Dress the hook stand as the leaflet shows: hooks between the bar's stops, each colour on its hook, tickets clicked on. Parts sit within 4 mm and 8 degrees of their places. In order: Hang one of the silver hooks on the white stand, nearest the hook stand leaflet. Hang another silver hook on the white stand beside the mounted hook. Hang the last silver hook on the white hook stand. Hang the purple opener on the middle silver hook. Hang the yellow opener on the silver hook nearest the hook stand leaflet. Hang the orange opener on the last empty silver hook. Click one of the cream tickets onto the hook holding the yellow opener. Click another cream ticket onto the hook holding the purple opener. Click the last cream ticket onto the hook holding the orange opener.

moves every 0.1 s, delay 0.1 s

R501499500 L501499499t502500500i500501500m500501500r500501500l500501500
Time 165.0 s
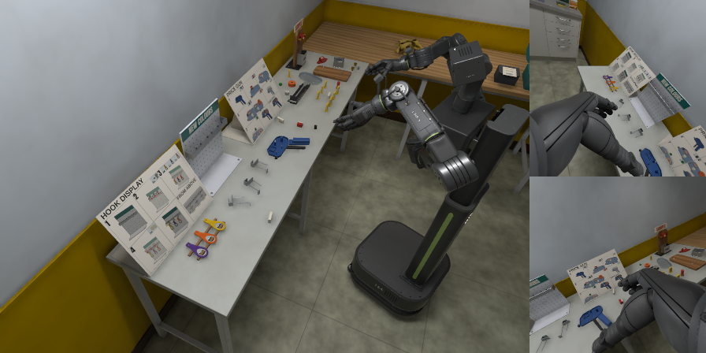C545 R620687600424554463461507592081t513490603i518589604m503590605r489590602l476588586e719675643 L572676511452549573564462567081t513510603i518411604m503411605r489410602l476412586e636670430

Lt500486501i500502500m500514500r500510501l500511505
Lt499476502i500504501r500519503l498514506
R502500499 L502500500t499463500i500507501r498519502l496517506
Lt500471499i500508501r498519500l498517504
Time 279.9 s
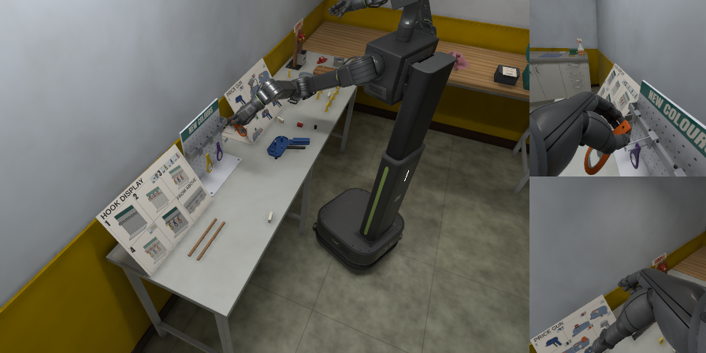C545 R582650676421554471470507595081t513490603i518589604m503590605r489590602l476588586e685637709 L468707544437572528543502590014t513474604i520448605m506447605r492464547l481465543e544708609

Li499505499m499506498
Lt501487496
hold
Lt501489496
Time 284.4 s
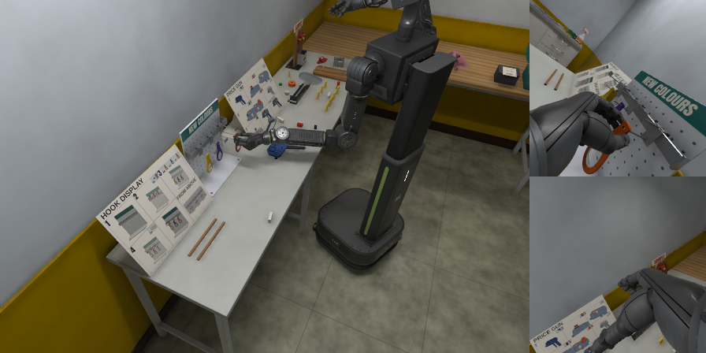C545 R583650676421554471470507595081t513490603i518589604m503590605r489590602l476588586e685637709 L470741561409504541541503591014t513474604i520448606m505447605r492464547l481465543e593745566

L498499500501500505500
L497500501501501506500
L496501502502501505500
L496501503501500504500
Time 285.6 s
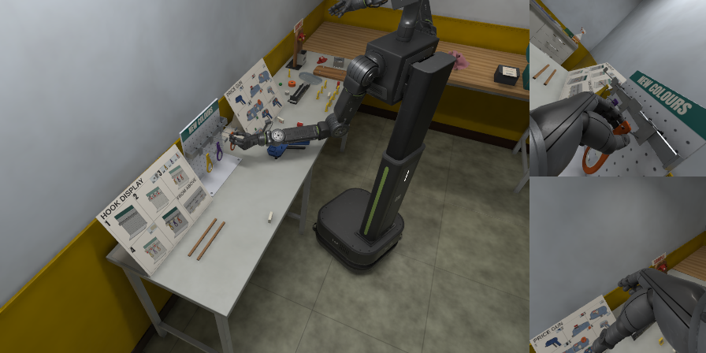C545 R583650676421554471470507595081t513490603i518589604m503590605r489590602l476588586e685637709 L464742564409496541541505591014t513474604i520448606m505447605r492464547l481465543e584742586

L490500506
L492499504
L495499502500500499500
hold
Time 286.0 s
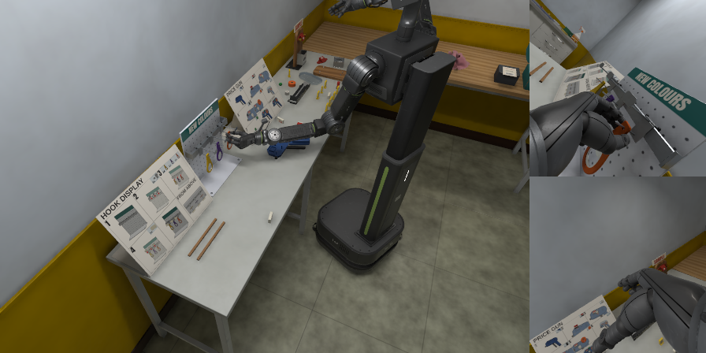C545 R583650677421554471470507595081t513490603i518589604m503590605r489590602l476588586e685637709 L460742566409496541541505591014t513474604i520448606m505447605r492464547l481465543e581741588

hold
hold
Lt501490497i500504498m500505498
Lt500496499i500502499m500502499
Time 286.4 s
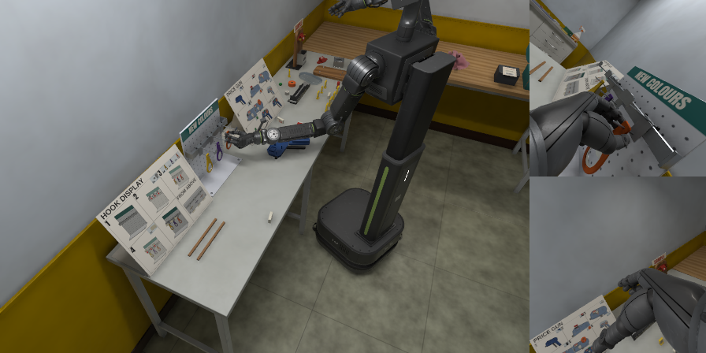C545 R583650676421554471470507595081t513490603i518589604m503590605r489590602l476588586e685637709 L460742566409496541541504591014t513474604i520448606m505447605r492464547l481465543e581741587

Lt500501500i500499500m500499500
hold
Lt500501500i500498500m500499500
Lt500502500i500498500m500498500
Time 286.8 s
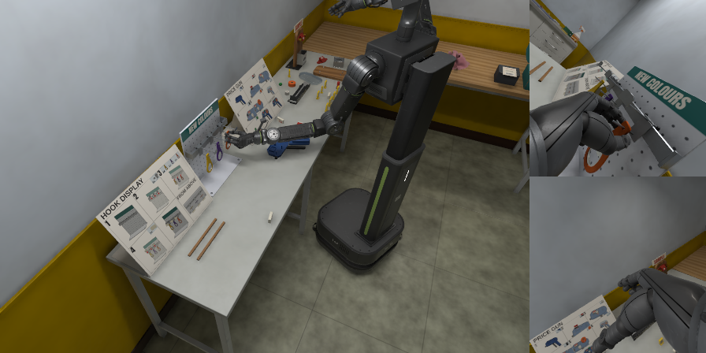C545 R583650676421554471470507595081t513490603i518589604m503590605r489590602l476588586e685637709 L460742566409496541541504591017t513476604i520447605m506445605r492464547l481465543e581741587

Lt500504500i500496500m500496500
Lt500507500i500492500m500493500r500500503l501501503
Lr500501503
Lt500504500r500502506l501501505
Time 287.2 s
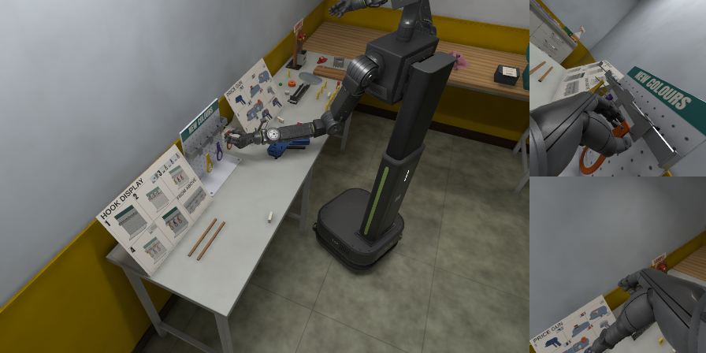C545 R583650676421554471470507595081t513490603i518589604m503590605r489590602l476588586e685637709 L460742566409496541541504591028t512481604i520440605m506440605r492465548l482466544e581741587

Lr500500504l500501503
Lr500500502
Lr500500502l500500501
L503500498l500500501
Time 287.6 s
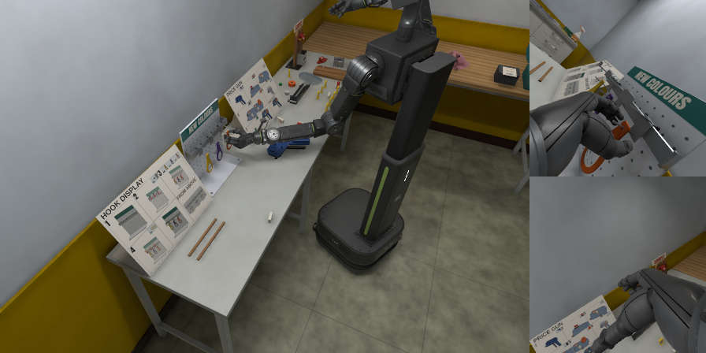C545 R583650676421554471470507595081t513490603i518589604m503590605r489590602l476588586e685637709 L460742566409496541541504591033t512483604i520438605m506438605r492466553l482467548e581741587

L506499497l500500501
L513499494r500500502l500500501
L520499490l501500501
L527499487
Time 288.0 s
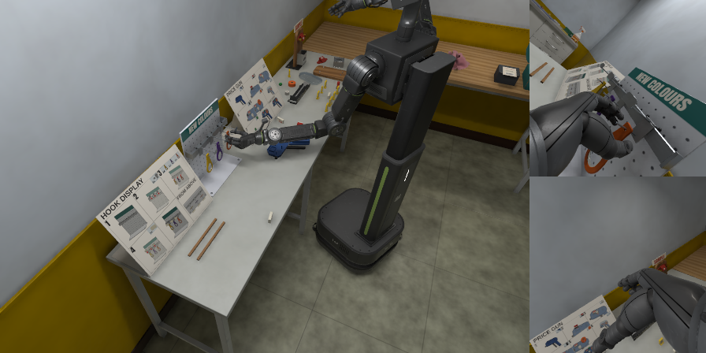C545 R583650677421554471470507595081t513490603i518589604m503590605r489590602l476588586e685637709 L463742564409497541541504591033t512483604i520438605m506438605r492466555l482467549e585743585

L531499484
L529499485
L524499488
L515499492
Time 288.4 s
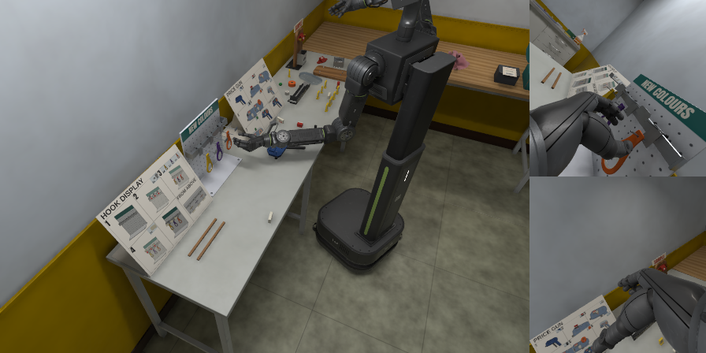C545 R583650676421554471470507595081t513490603i518589604m503590605r489590602l476588586e685637709 L473742560409497541541504591033t512483604i520438605m506438605r492466556l483467550e594745578

hold
L503499498
hold
hold
hold
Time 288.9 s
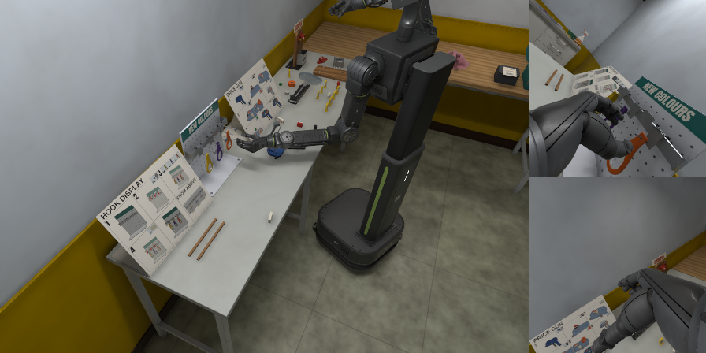C545 R583650676421554471470507595081t513490603i518589604m503590605r489590602l476588586e685637709 L475742559409496541541504591033t512483604i520438605m506438605r492466556l483467550e596745577

hold
hold
L501500499
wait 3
L502501497498500500500t500501500m500499500
L503502494495501500500
L505504489490502499500
L508506484486502498500
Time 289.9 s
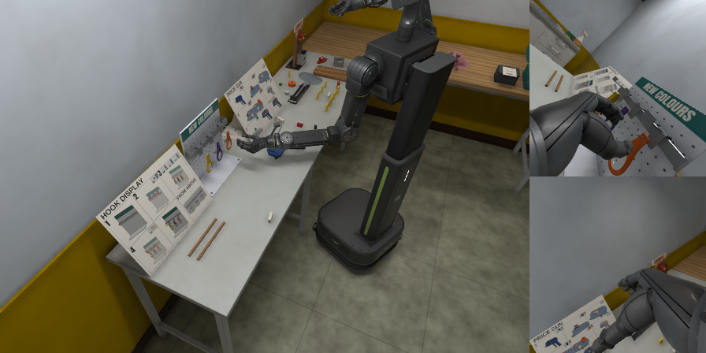C545 R583650677421554471470507595081t513490603i518589604m503590605r489590602l476588586e685637709 L475743558409498542542507591034t512484604i520438605m506437605r492466556l483467550e597745577

L511508479482503497500
L513510477480504496500e512500469
L513510476478504495500e513498464
L514511476478504495500e514497462
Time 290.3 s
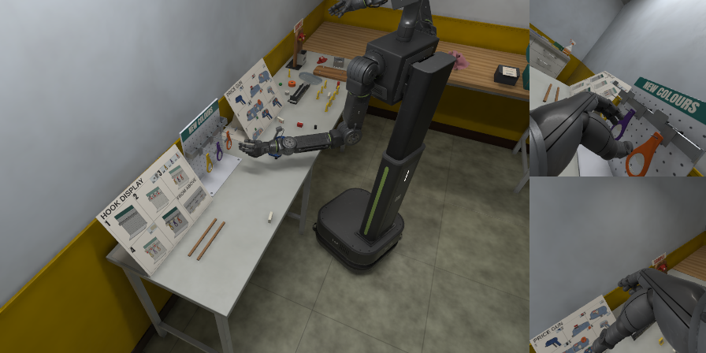C545 R583650676421554471470507595081t513490603i518589604m503590605r489590602l476588586e685637709 L479746551411511544546524586035t512484604i520438605m506437605r492466556l483467550e600745568

L514511476478505495500e514495464
L515511477478505495500e514494466
L516511477478505494500
L517511477478505494500
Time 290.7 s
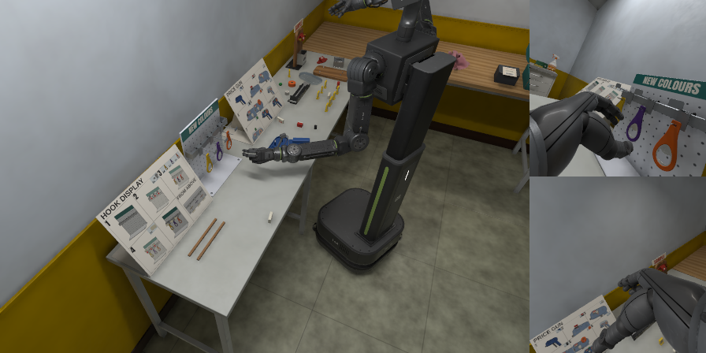C545 R583650676421554471470507595081t513490603i518589604m503590605r489590602l476588586e685637709 L483751544415528544552542574035t512484604i520438605m506437605r492466556l483467550e605743556

L517511476478505494500
L517511476478506493500
L518511475478505493500
L518510475478505493500
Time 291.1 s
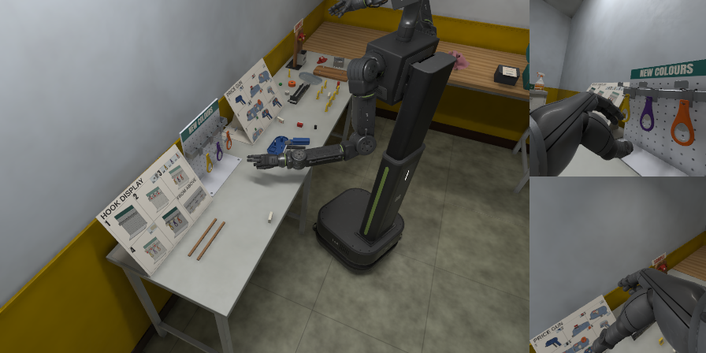C545 R583650677421554471470507595081t513490603i518589604m503590605r489590602l476588586e685637709 L489755536420546540560554559035t512484604i520438605m506437605r492466556l483467550e610739546

L518509474479505493500
L518508473479505492500
L518507471479505492500e512478464
L517507471478505491500e511476464
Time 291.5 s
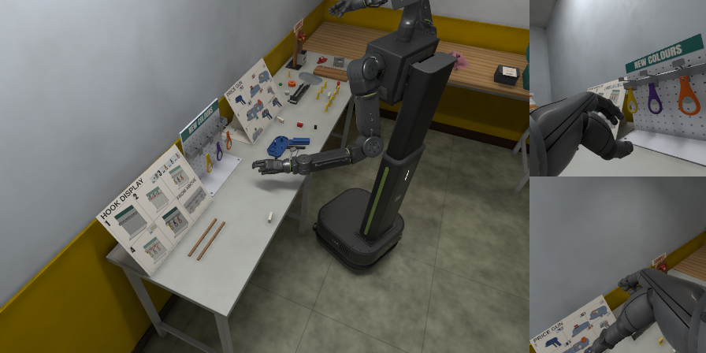C545 R583650676421554471470507595081t513490603i518589604m503590605r489590602l476588586e685637709 L495759527427561531568561540035t512484604i520438605m506437605r492466556l483467550e615734536

L516506470479505491500e509475466
L515506470479505491500e508475468
L515505470479505491500e506474469
L514506470479505491500e504475471
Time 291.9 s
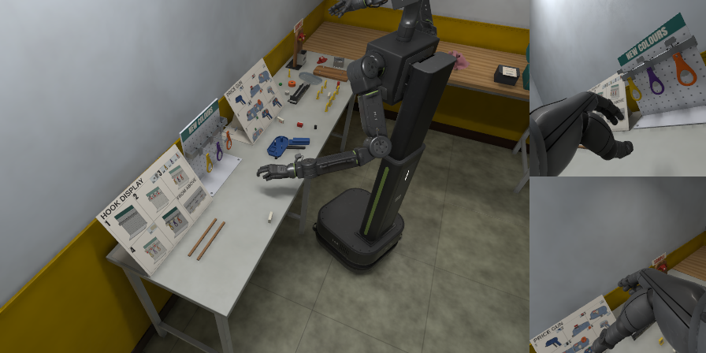C545 R583650676421554471470507595081t513490603i518589604m503590605r489590602l476588586e685637710 L501762516436575518577561521035t512484604i520438605m506437605r492466556l483467550e618726525

L512506470479505491500e501474472
L510506470479505491500e498472472
L509507471479505490500e495470471
L508509471479505489500e494473475
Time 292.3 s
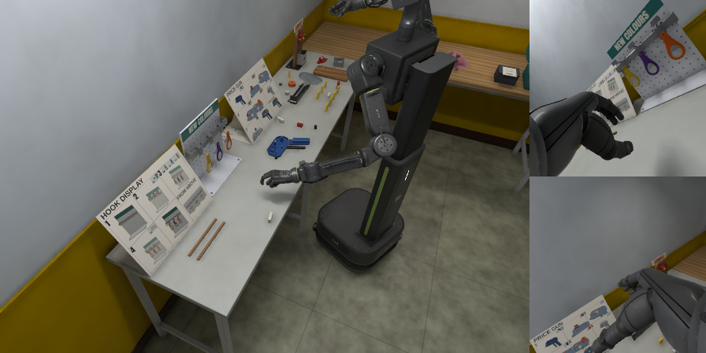C545 R583650676421554471470507595081t513490603i518589604m503590605r489590602l476588586e685637709 L505764506445584502584555502035t512484604i520438605m506437605r492466556l483467550e618717516

L507510472480506489500e492481482
L506510472480506489500e492490490
L506512472480506488500e492498497
L506512472481505488500e492503500
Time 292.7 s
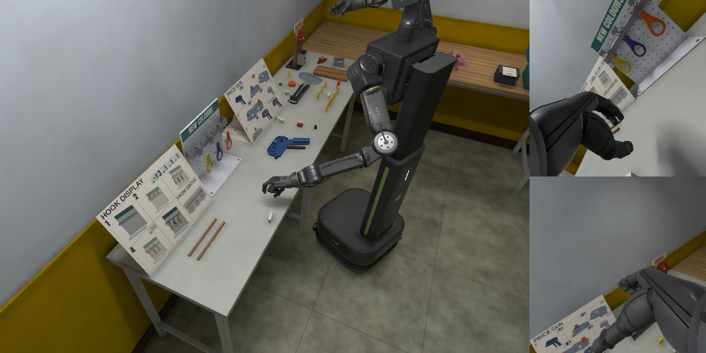C545 R583650676421554471470507595081t513490603i518589604m503590605r489590602l476588586e685637709 L508768496456589485590542484035t512484604i520438605m506437605r492466556l483467550e615712512

L505512474482505488500e492507503
L504511477484504490500e492508504
L503509482488503492500e493506503
L503507487491502494500e495502501
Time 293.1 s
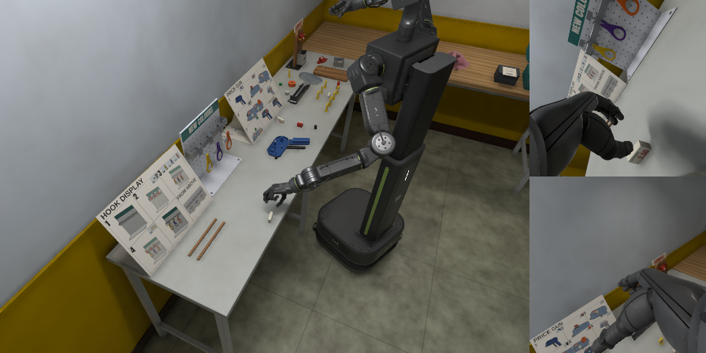C545 R583650676421554471470507595081t513490603i518589604m503590605r489590602l476588586e685637709 L510772487467589469593525472035t512484604i520438605m506437605r492466556l483467550e612714512

L502503493e497501500
Le499500500
hold
hold
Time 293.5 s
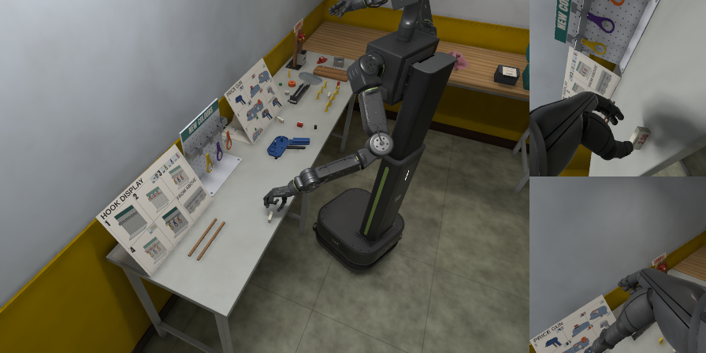C545 R583650676421554471470507595081t513490603i518589604m503590605r489590602l476588586e685637709 L510773485470588464593519470035t512484604i520438605m506437605r492466556l483467550e611714512

hold
hold
hold
L501500501
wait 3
L499505497
L497512494500501499500
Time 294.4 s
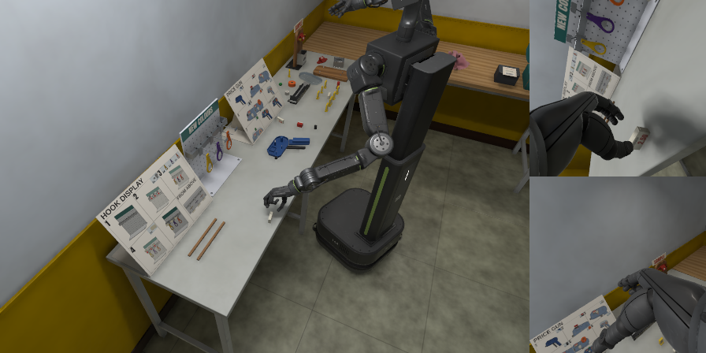C545 R583650676421554471470507595081t513490603i518589604m503590605r489590602l476588586e685637709 L510773485470588464593519470035t512484604i520438605m506437605r492466556l483467550e611715512

L495519492
L494522491
L495519492
L496513494
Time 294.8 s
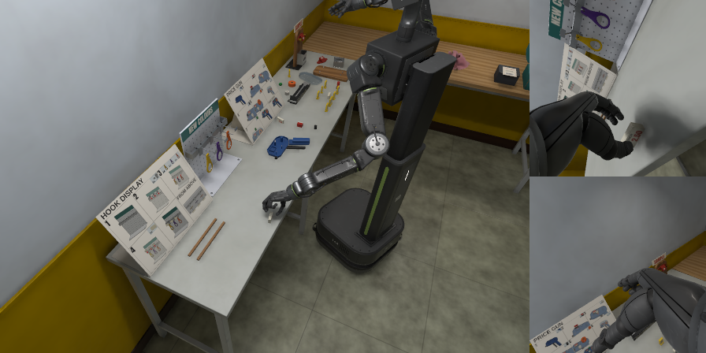C545 R583650676421554471470507595081t513490603i518589604m503590605r489590602l476588586e685637709 L508780482470589465593519469035t512484604i520438605m506437605r492466556l483467550e606715512

L498507497
hold
hold
L501499500
